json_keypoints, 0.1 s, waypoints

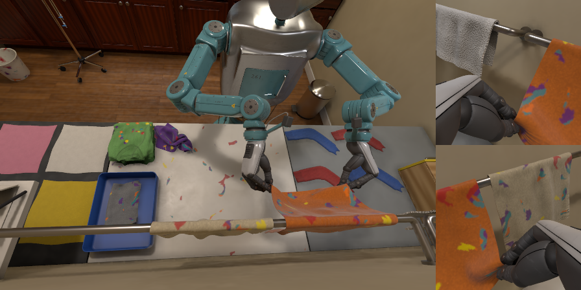R 677 -100 384, 58 57 -58, 69 -72 -2, 0, tips 14 42 124, 22 49 125, 4 45 125. L 676 120 386, 59 -57 -58, -68 -73 2, 0, tips 14 -44 124, 22 -49 125, 4 -43 123. Base. Camera 808 -290 905, -45 9 -89, 2 100 9
{"right": {"points": [607.2, -168.5, 453.1, 670.1, -92.4, 384.2, 683.9, -106.9, 383.7], "thumb": [13.9, 42.0, 124.4], "index": [21.7, 49.3, 125.4], "middle": [4.0, 45.3, 124.6]}, "left": {"points": [605.1, 188.1, 454.7, 669.1, 112.8, 385.8, 682.7, 127.5, 385.3], "thumb": [13.7, -43.7, 123.9], "index": [21.9, -49.0, 125.3], "middle": [3.8, -43.1, 123.4]}, "base": [0.0, 0.0, 0.000]}

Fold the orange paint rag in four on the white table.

{"right": {"points": [566.9, -165.7, 466.9, 632.0, -91.6, 397.8, 645.6, -106.3, 397.7], "thumb": [20.0, 77.4, 104.8], "index": [18.0, 25.2, 112.6], "middle": [5.2, 34.5, 117.9]}, "left": {"points": [563.7, 187.6, 468.6, 630.1, 114.7, 399.5, 643.4, 129.6, 399.5], "thumb": [19.3, -76.2, 105.2], "index": [17.9, -25.8, 112.8], "middle": [4.9, -34.4, 117.6]}, "base": [-0.3, 0.6, 0.000]}
